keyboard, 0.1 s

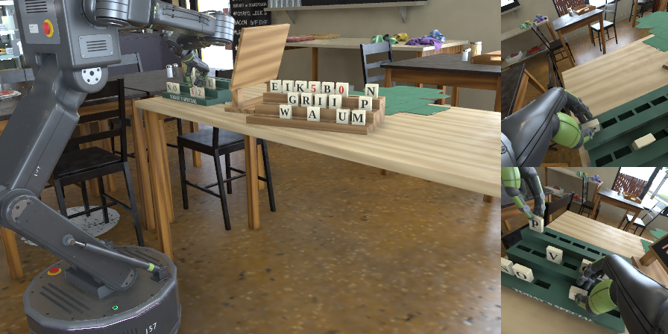R -234 274 1887, -22 93 30, 77 -3 64, 13, tips 15 32 124, 24 60 125, 6 60 125, -10 43 56, -22 42 51. L -267 218 2098, 20 94 -27, -75 -3 -66, 13, tips 15 -30 124, 24 -58 125, 6 -59 125, -10 -42 56, -22 -42 51. Base. Camera 1127, -1 32 95, 100 4 0

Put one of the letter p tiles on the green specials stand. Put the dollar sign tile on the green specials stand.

R> d1 r15 s5 q2 z19 thumb 0 2 0 ring 0 -1 1 little -1 -1 4 L> r6 s16 q1 z19 thumb 0 -3 0 index 0 2 0 ring 0 0 4 little 0 1 4
